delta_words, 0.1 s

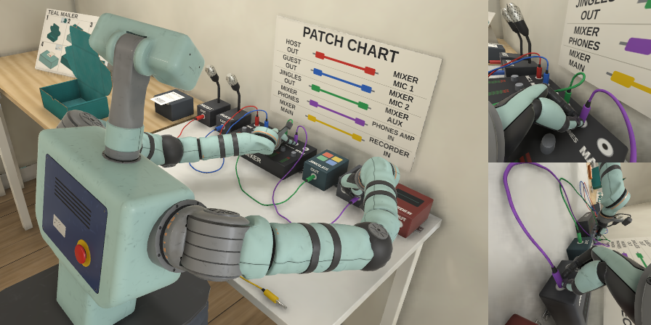R 341 725 1003, 38 85 37, -69 0 72, 0, tips 8 34 103, 16 45 104, 5 37 56. L 182 711 1286, 77 53 34, 41 0 -91, 0, tips 15 -26 106, 15 -40 104, 5 -36 60. Base. Camera 1554, 2 53 85, 100 -3 0

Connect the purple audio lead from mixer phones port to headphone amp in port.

R left 1 up 3 tipaway 0 open 13t502488502i499511501m500500506 L left 2 up 2 near 3 cw 1 open 10t497503498i497483501m500500501
